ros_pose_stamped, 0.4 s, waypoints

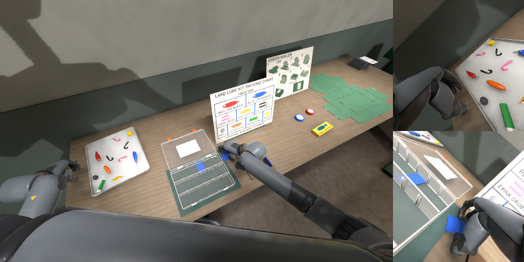R 495 -123 0, 1 2 -100, 73 68 2, 18, tips 17 22 107, 26 70 109, 6 44 69, -13 40 61. L 282 572 98, 4 2 -100, -87 -50 -4, 34, tips 17 -21 123, 26 -72 124, 6 -72 124, -13 -40 66. Base. Head 6 54. Camera 122 8 729, 58 6 -81, 10 -99 0
right_pose: {position: {x: 0.4948, y: -0.1230, z: -0.0003}, orientation: {x: 0.399, y: 0.917, z: 0.013, w: 0.001}}
right_gripper: {position: 0.0177}
right_thumb: {thumb_x: 0.0170, thumb_y: 0.0225, thumb_z: 0.1073}
right_index: {index_x: 0.0261, index_y: 0.0697, index_z: 0.1085}
right_middle: {middle_x: 0.0056, middle_y: 0.0436, middle_z: 0.0686}
right_ring: {ring_x: -0.0132, ring_y: 0.0401, ring_z: 0.0606}
left_pose: {position: {x: 0.2819, y: 0.5722, z: 0.0977}, orientation: {x: -0.865, y: 0.501, z: -0.011, w: 0.018}}
left_gripper: {position: 0.0340}
left_thumb: {thumb_x: 0.0171, thumb_y: -0.0214, thumb_z: 0.1232}
left_index: {index_x: 0.0258, index_y: -0.0717, index_z: 0.1243}
left_middle: {middle_x: 0.0056, middle_y: -0.0719, middle_z: 0.1241}
left_ring: {ring_x: -0.0131, ring_y: -0.0402, ring_z: 0.0664}
base: {forward: 0.0000, left: 0.0000, turn_left: 0.000}
head: {pan: 0.105, tilt: 0.946}

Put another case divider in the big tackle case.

right_pose: {position: {x: 0.4941, y: -0.1231, z: 0.0131}, orientation: {x: 0.398, y: 0.917, z: 0.012, w: 0.000}}
right_gripper: {position: 0.0025}
right_thumb: {thumb_x: 0.0180, thumb_y: 0.0256, thumb_z: 0.1064}
right_index: {index_x: 0.0260, index_y: 0.0642, index_z: 0.1077}
right_middle: {middle_x: 0.0056, middle_y: 0.0446, middle_z: 0.0652}
right_ring: {ring_x: -0.0133, ring_y: 0.0414, ring_z: 0.0585}
left_pose: {position: {x: 0.2821, y: 0.5721, z: 0.0976}, orientation: {x: -0.865, y: 0.501, z: -0.010, w: 0.018}}
left_gripper: {position: 0.0342}
left_thumb: {thumb_x: 0.0171, thumb_y: -0.0212, thumb_z: 0.1233}
left_index: {index_x: 0.0256, index_y: -0.0719, index_z: 0.1243}
left_middle: {middle_x: 0.0056, middle_y: -0.0721, middle_z: 0.1242}
left_ring: {ring_x: -0.0131, ring_y: -0.0404, ring_z: 0.0668}
base: {forward: 0.0001, left: 0.0000, turn_left: 0.001}
